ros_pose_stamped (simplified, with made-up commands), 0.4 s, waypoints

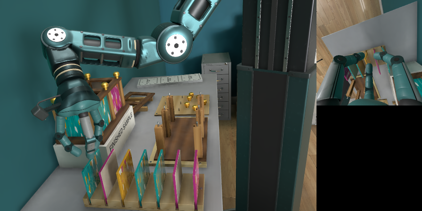R 522 -165 214, 8 9 -99, -25 -96 -10, 27, tips 0 -22 152, 19 11 152, -19 11 152. Base. Camera 747 324 525, -63 -67 -40, -69 72 -11
pose: {position: {x: 0.5219, y: -0.1653, z: 0.2141}, orientation: {x: -0.990, y: 0.127, z: -0.032, w: 0.047}}
gripper: {position: 0.0271}
thumb: {thumb_x: 0.0000, thumb_y: -0.0219, thumb_z: 0.1524}
index: {index_x: 0.0186, index_y: 0.0107, index_z: 0.1522}
middle: {middle_x: -0.0192, middle_y: 0.0111, middle_z: 0.1523}
base: {forward: 0.0000, left: 0.0000, turn_left: 0.000}

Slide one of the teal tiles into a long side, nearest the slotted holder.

pose: {position: {x: 0.4676, y: -0.2559, z: 0.1434}, orientation: {x: -0.966, y: 0.233, z: -0.091, w: 0.059}}
gripper: {position: 0.0275}
thumb: {thumb_x: 0.0000, thumb_y: -0.0221, thumb_z: 0.1525}
index: {index_x: 0.0190, index_y: 0.0108, index_z: 0.1523}
middle: {middle_x: -0.0194, middle_y: 0.0110, middle_z: 0.1522}
